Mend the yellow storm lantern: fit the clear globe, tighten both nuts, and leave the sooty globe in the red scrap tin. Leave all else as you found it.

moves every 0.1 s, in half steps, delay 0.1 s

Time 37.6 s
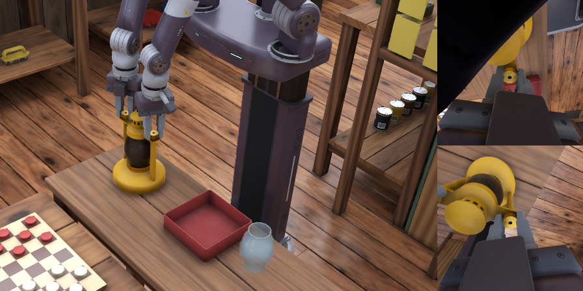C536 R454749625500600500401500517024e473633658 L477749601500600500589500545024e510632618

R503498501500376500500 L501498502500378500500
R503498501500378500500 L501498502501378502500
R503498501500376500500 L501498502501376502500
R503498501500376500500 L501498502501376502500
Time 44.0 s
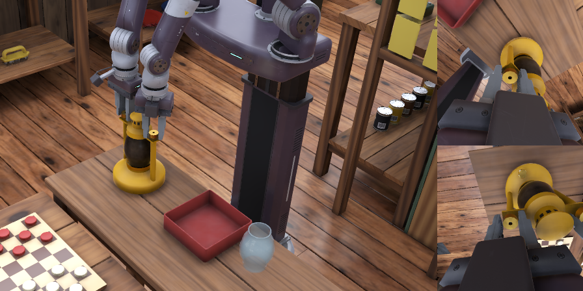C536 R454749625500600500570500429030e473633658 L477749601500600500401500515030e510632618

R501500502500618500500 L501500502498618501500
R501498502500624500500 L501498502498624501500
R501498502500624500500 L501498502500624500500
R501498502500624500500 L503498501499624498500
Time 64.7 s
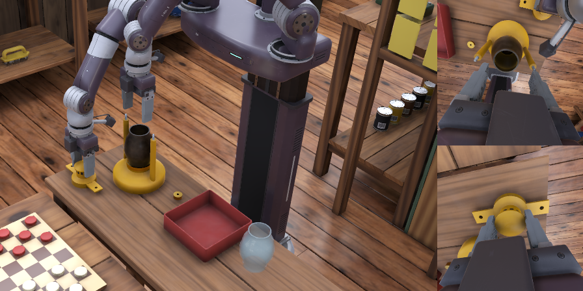C536 R426786608500600500431500573050e455679648 L465741614500600500431500572074e508630628

L510552493
L508552494500498500500
L506542498
L503526501
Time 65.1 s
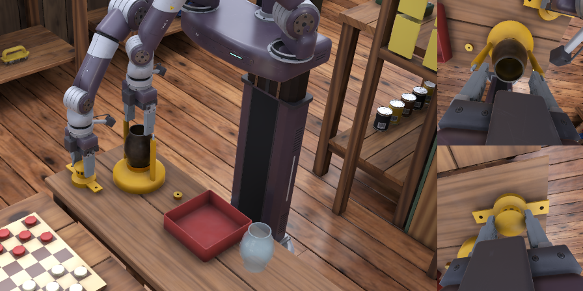C536 R426786608500600500431500573050e455679648 L466751612500600500431500572074e505637626

L501516502
hold
hold
L503498501
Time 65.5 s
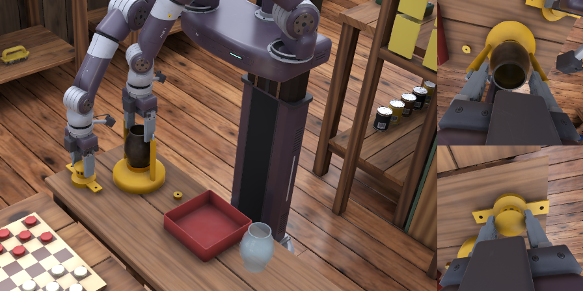C536 R426786608500600500431500573050e455679648 L466755612500600500430500572074e503640625

L503498501500500500494
hold
L501498502500500500494
hold
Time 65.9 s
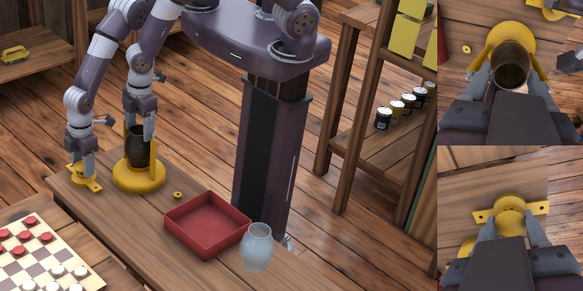C536 R426786608500600500431500573050e455679648 L466755612500600500430500572068e503640625

L503498501500500500494
hold
L503500501500500500494
hold
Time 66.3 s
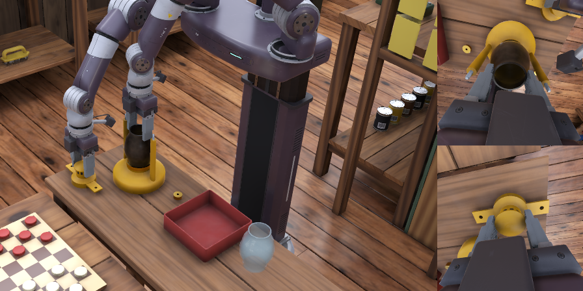C536 R426786608500600500431500573050e455679648 L466755612500600500430500572058e503640625

L501494502
L501486502
L500470500
L500454500
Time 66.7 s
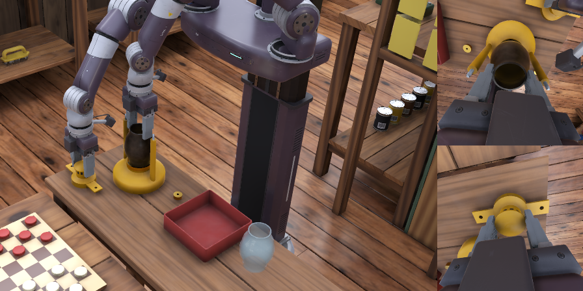C536 R426786608500600500431500573050e455679648 L467753612501600500430500572057e504639625

L503452501
L503462501
L501478502
L501490502
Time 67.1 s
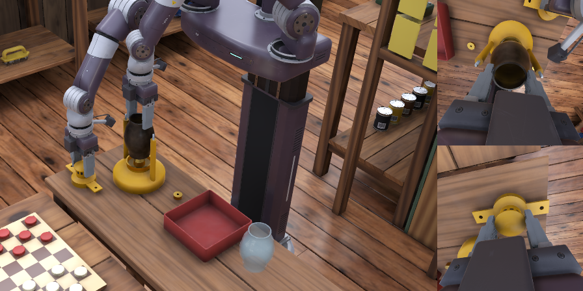C536 R426786608500600500431500573050e455680648 L466745612500600500430500572057e507633626

hold
hold
hold
L494498487
L481498472
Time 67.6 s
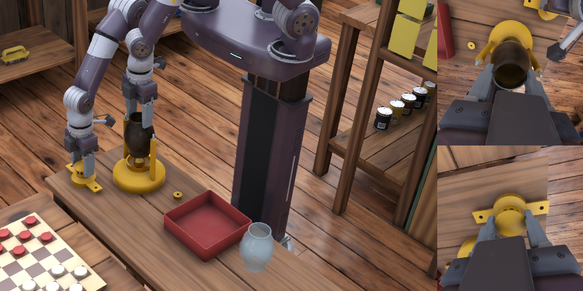C536 R426786608500600500431500573050e455679648 L466745612500600500430500572057e507632626

L464498447
L456498428
L473502422
L504506424
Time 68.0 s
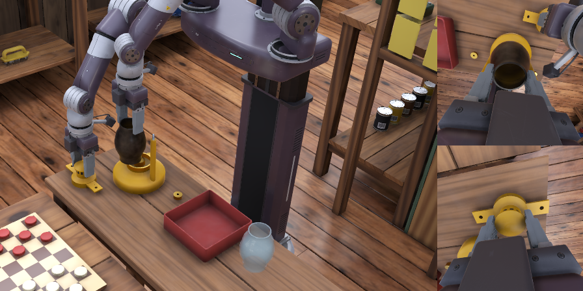C536 R426786608500600500431500573050e455679648 L460745602501600500430500572057e504638621

L546510432
L580514440
L598516445
L601516445
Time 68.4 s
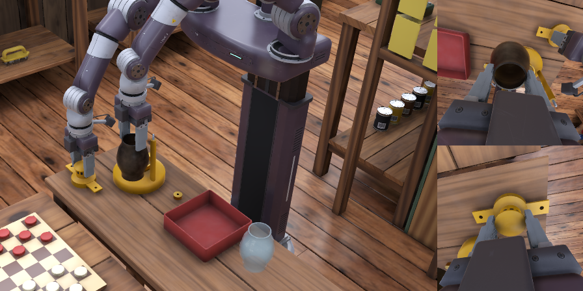C536 R425786608500600500431500573050e455679648 L467747588500600500430500572057e508639612

L602516444
L602516444
L601518445
L604518446
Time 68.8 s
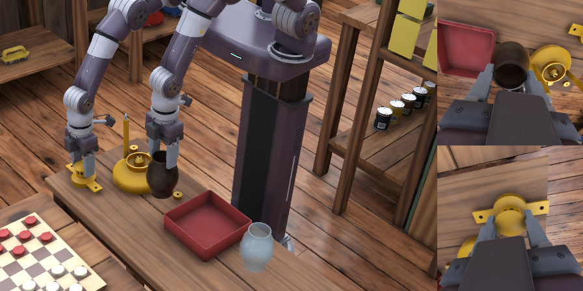C536 R426786608500600500431500573050e455679648 L488751576500600500431500572057e518636603

L602518447
L594520450
L577534460
L554546473
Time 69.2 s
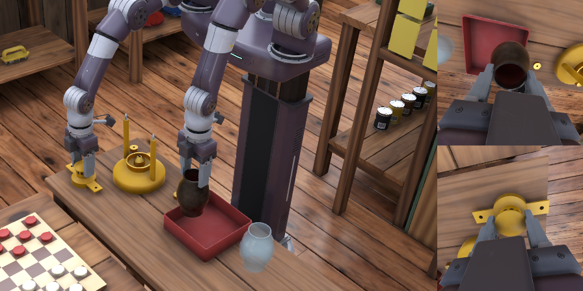C536 R426786608500600500431500573050e455679648 L509756565500600501430499572057e529638593

L530550487
L511544498
L501532502
L499516503
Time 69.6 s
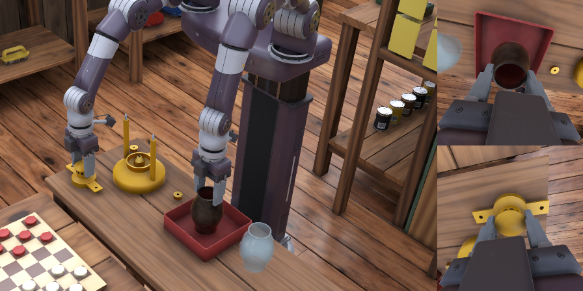C536 R426786608500600500431500573050e455679648 L516766561500600501431500572057e531645587

L501506502
hold
hold
hold
L499502503500500500517
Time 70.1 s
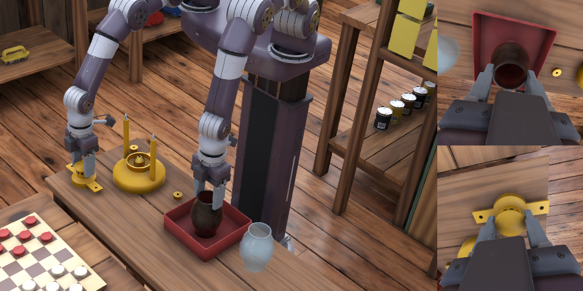C536 R426786608500600500431500573050e455680648 L516768561500600500430500572057e531647587

hold
hold
L501498502
L501490502
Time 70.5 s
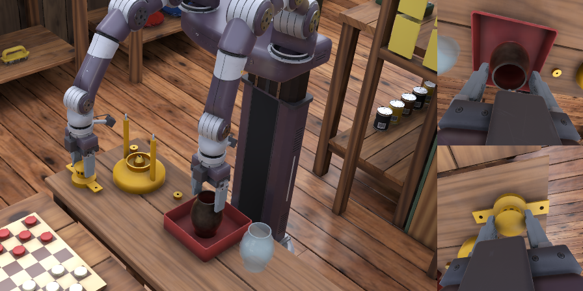C536 R426786608500600500431500573050e455679648 L516769561500600500430500572074e531648586

L501480502
L506464498
L515446490
L534446472
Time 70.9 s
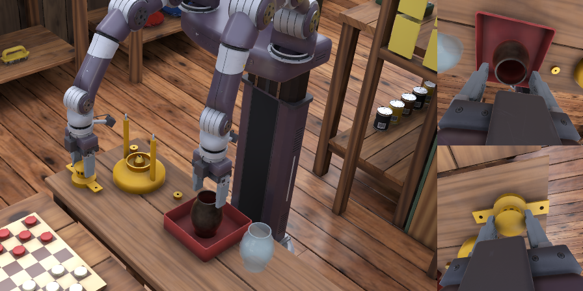C536 R426786608500600500431500573050e455679648 L517763560500600500430500572074e532645587

L556460452
L574476435
L583484426
L584490425
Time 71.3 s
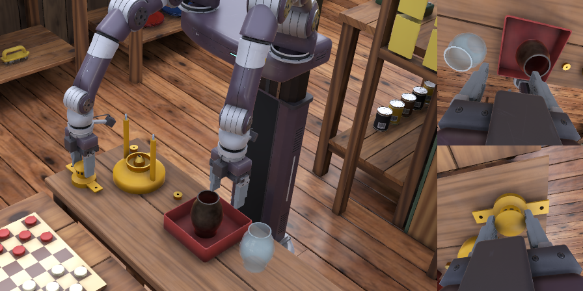C536 R426786608500600500431500573050e455680648 L529756549500600501430499572074e541639585

L581490427
L570492440
L551492458
L527496476
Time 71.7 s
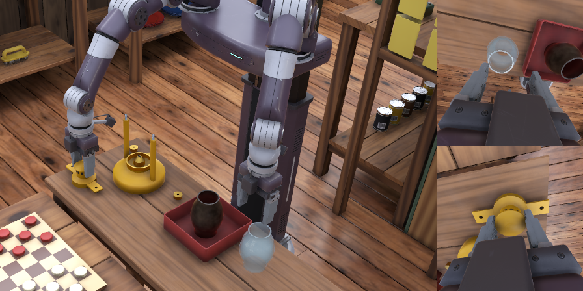C536 R426786608500600500431500573050e455679648 L545754535499600501430499572074e552642578

L510498493
hold
hold
hold
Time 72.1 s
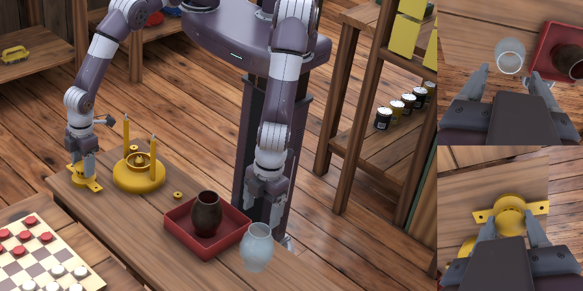C536 R426786608500600500431500573050e455679648 L547754533500600501430500572074e555643577

hold
hold
L498496504
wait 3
L501510502
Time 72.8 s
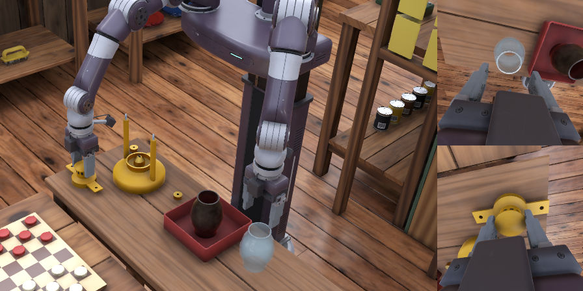C536 R426786608500600500431500573050e455680648 L547754533500600500430500572074e554643577

L502524503
L503540505
L505550507
L503550505
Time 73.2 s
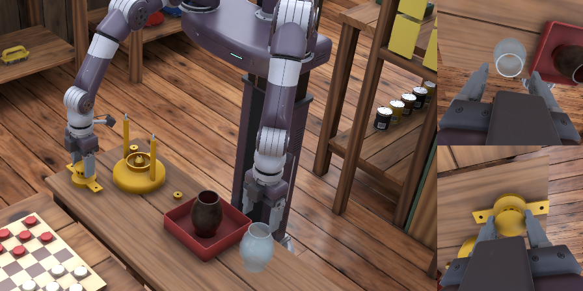C536 R426786608500600500431500573050e455679648 L547759534500600501430500572074e554646576

L503542505
L502526503
L501514504
L499504503
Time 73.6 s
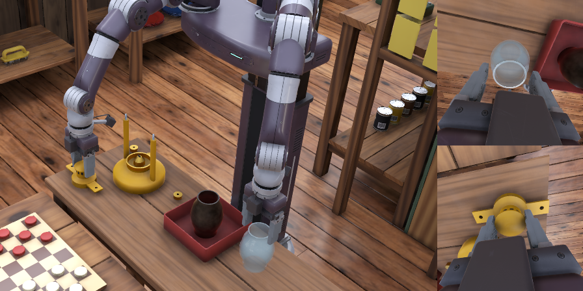C536 R426786608500600500431500573050e455679648 L548768534500600501430499572074e554654574

hold
hold
L499498503498500501494
hold
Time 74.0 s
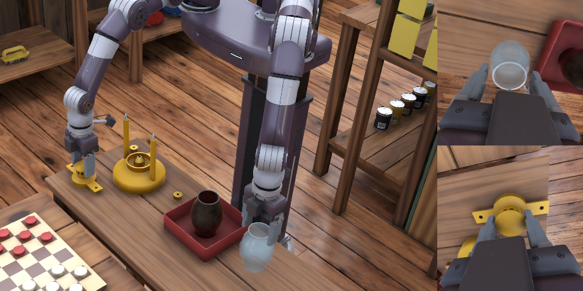C536 R426786608500600500431500573050e455679648 L548769534500600500430500572074e554654573

L501498502500500500494
hold
L498498501500500500494
hold
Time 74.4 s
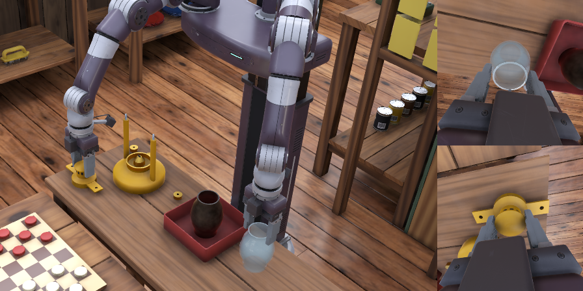C536 R426786608500600500431500573050e455680648 L548769534500600500430500572059e554654573

L499498503500500500494
hold
L499494503500500500494
L499488503
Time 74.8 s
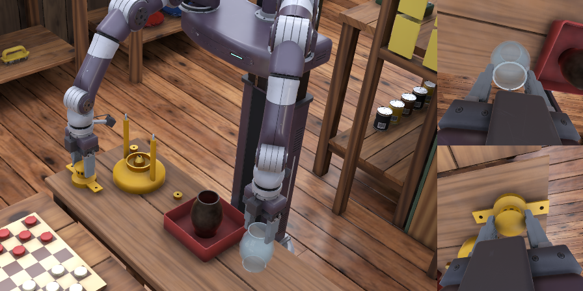C536 R426786608500600500431500573050e455680648 L548769534500600500430500572057e554654573

L501474502
L499460503
L499456503
L499466503
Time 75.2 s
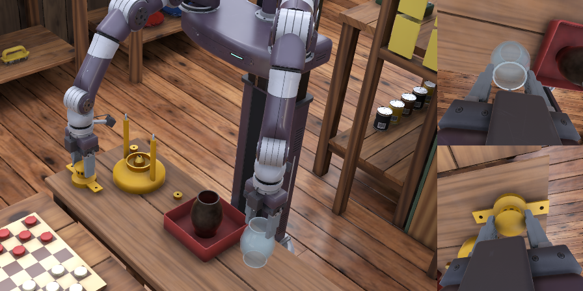C536 R426786608500600500431500573050e455679648 L548763534500600500430500572057e555651574

L501480502
L501490502
hold
hold
L499482503
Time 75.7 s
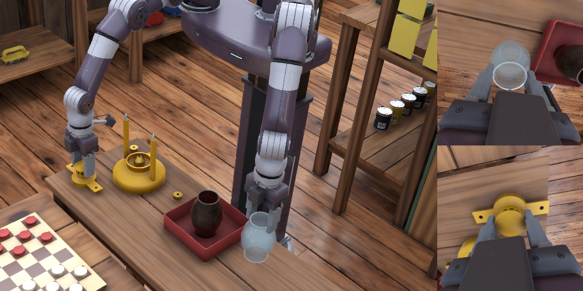C536 R426786608500600500431500573050e455679648 L548760534500600500430500572057e555647575

L499460503
L499430503
L499406503
L499390503
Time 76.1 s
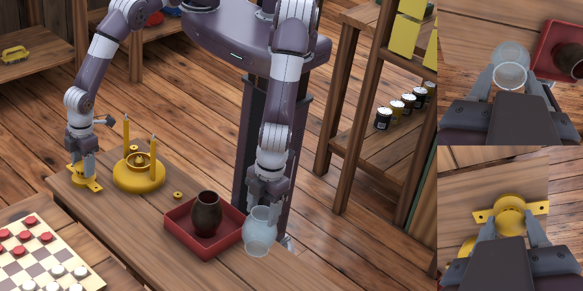C536 R426786608500600500431500573050e455679648 L548753534500600500430500572057e555641578

L498386504
L492396513
L484418526
L468452549
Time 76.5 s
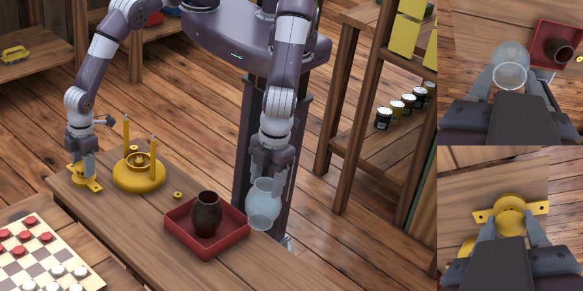C536 R426786608500600500431500573050e455680648 L547731535500600500430500572056e556627586

L452486572
L442506588
L436516595
L436520595
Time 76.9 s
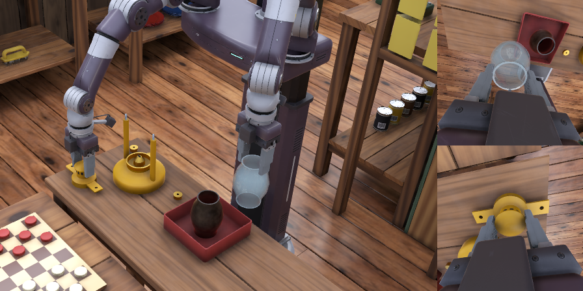C536 R426786608500600500431500573050e455680648 L538726548500600500430500572056e552619595

L436520597
L436520597
L436520597
L436520597
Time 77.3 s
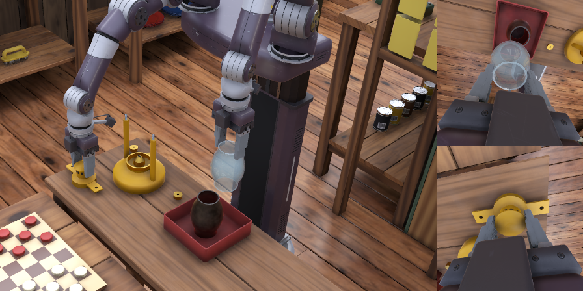C536 R426786608500600500431500573050e455680648 L525730567500600500430501572056e544617603

L436520597
L438520596
L435520596
L436520597
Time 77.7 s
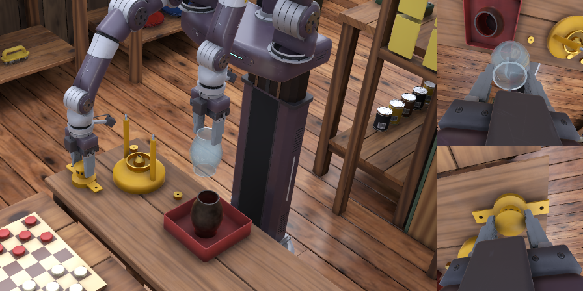C536 R426786608500600500431500573050e455680648 L511735586501600500430501572056e534617612

L436520597
L438522596
L436522595
L436520590
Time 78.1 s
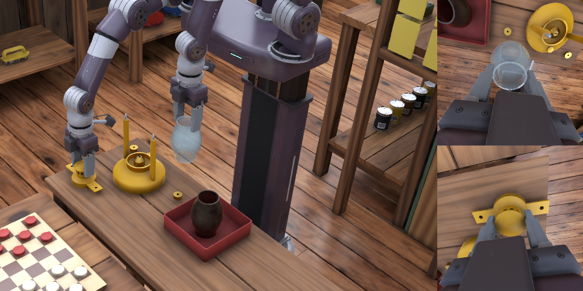C536 R426786608500600500431500573050e455680648 L498740606501600499430501572056e524620622

L432518581
L428514547
L421508508
L417508475
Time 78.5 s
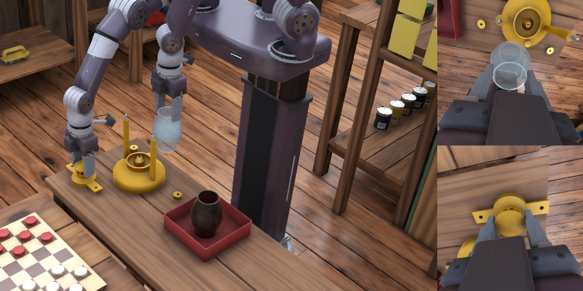C536 R426786608500600500431500573050e455680648 L483744620501600499430501572056e514625630

L424514460
L447526466
L469536480
L487538492
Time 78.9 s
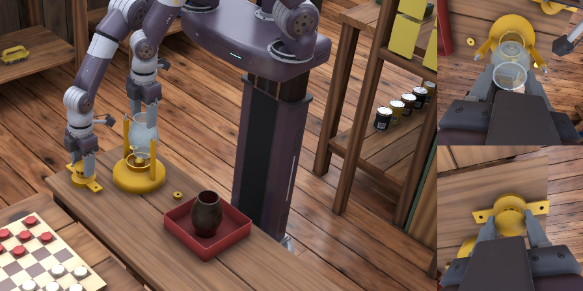C536 R426786608500600500431500573050e455679648 L468747614501600500431500572057e507633627

L498534497
L502522499
L503512501
hold
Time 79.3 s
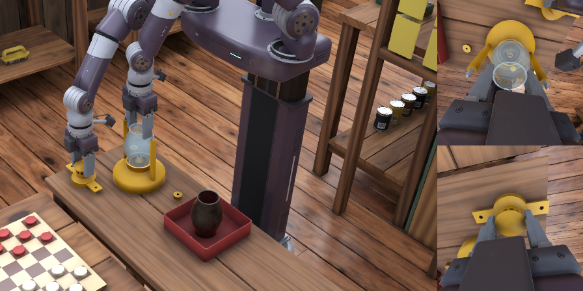C536 R426786608500600500431500573050e455679648 L466754613500600500430500572056e504639625

L501500502
hold
hold
R503488501 L503502501501500502517
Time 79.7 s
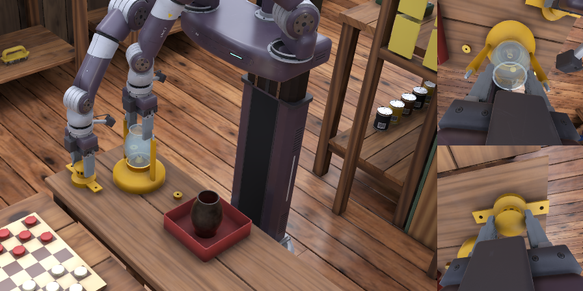C536 R426786608500600500431500573050e455680648 L466755613500600500430501572056e503640626

R503470501
R500438500
R501414502 L501496502
R503394501 L501486502
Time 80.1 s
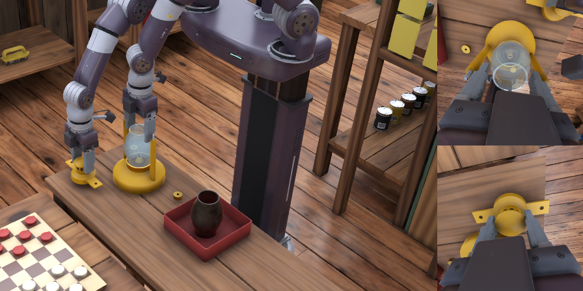C536 R426781608500600499431500573050e455673647 L466756613500600500430500572073e503640625

R507386503 L503474501500502500500
R519390504 L509458496500508500500
R538402506 L519450489500514500500
R563414507 L542460473500522500500
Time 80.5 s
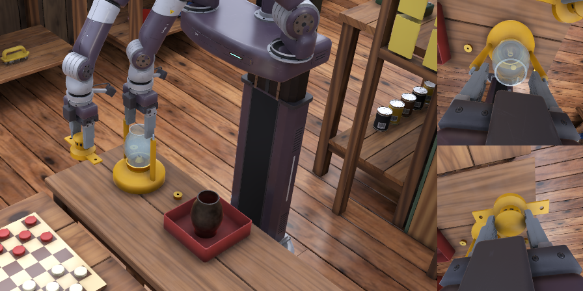C536 R427759608500600499431500573050e457653649 L467751612500600500432500574073e505636625

R584426510 L563480457499528498500
R596434509 L576496445499532498500
R599436510 L583504441500532500500
R597438511 L580512443498532501500
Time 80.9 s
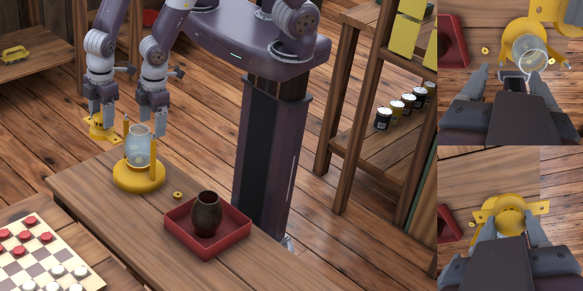C536 R442743610499600499431500573050e467635651 L478746604500600500447500585073e513630621

R590442511 L573524450497532499468
R569456508 L551548465499532498500
R543470507 L529572482499532498500
R519486504 L510590493497532499500
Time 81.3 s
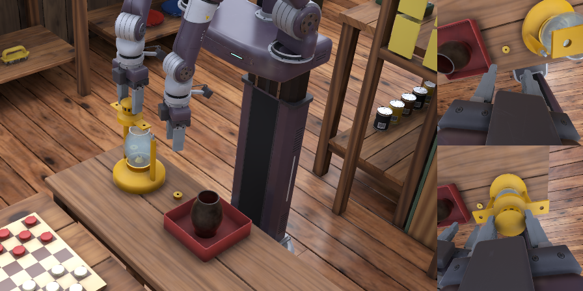C536 R460732611499600499431500573050e478623655 L493751594499600501469499595041e518631612

L502600499497532499500
L501598502498532501500
L502592503498530501500
L502570503498522501500
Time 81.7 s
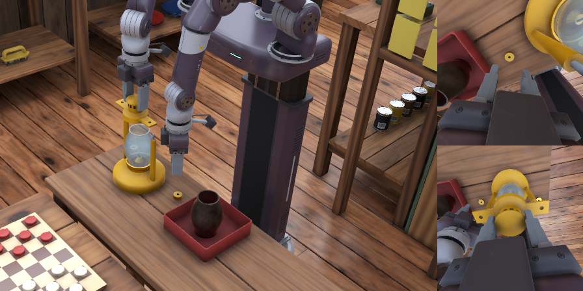C536 R462731612500600500431500573050e480621656 L494771593500600500492500600041e512648607

R502496503 L501544502498514501500
L499520503
L499506503
L499500503500500500500
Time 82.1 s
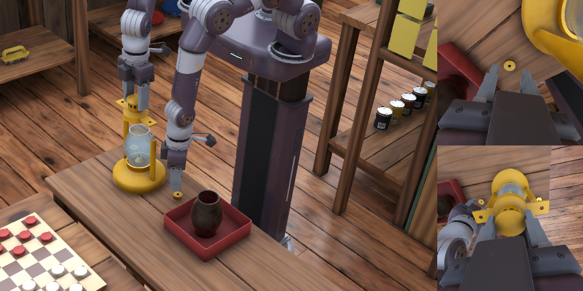C536 R463730612500600500431500573050e480621656 L494782593500600500503500600041e510657605

hold
hold
R505508504
R508518509
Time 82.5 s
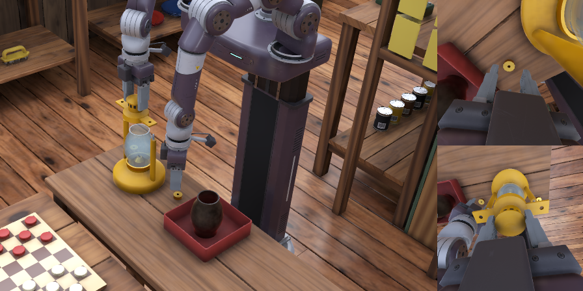C536 R463730612500600500431500573050e480621656 L494782593500600500503500600041e510658605

R512530511
R511536509500498500500
R507538507
R503532505500500500500
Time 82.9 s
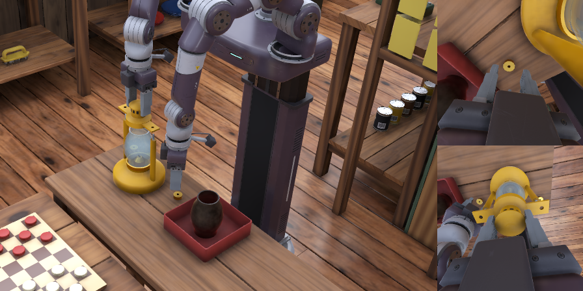C536 R464736613500600500431500572050e480624654 L494782593500600500503500600041e510658605

R502528503
R501524502
R502518503
R501508502
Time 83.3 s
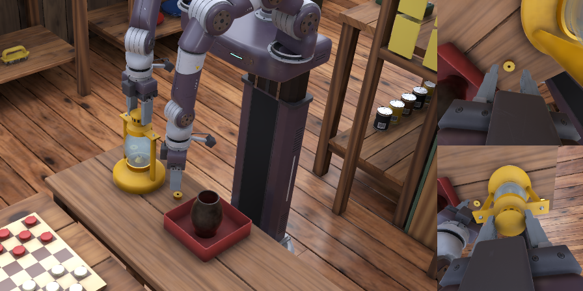C536 R465743613500600500431500572050e479628651 L494782593500600500503500600041e510658605

R501502502
hold
hold
R502500503500500500515
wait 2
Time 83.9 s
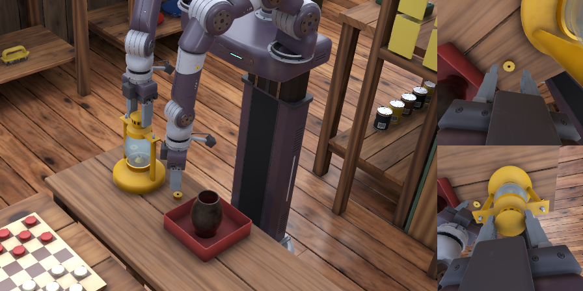C536 R465745613500600500431500572050e479629650 L494782593500600500503500600041e510658605

hold
R501500502
hold
R499492503
R499482503
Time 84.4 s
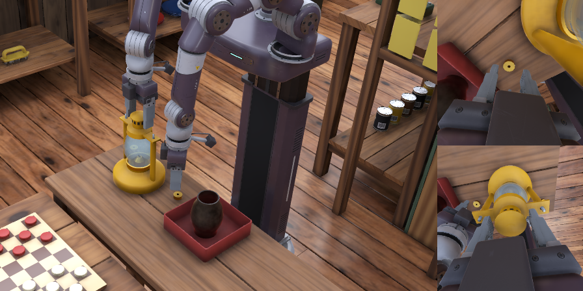C536 R465745613500600500431500572065e479629650 L494782593500600500503500600041e510658605

R501466504
R502446506
R496444519
R489460541
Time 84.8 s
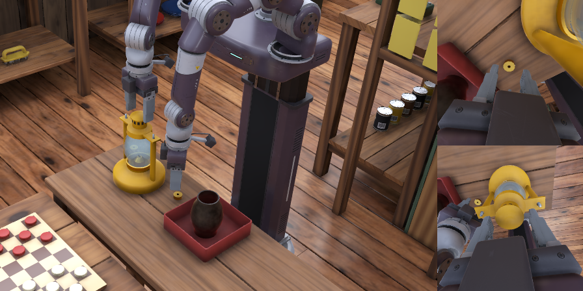C536 R465738614500600500431500572065e480625653 L494782593500600500503500600041e510658605

R483486567
R480510587
R476524596
R476528599
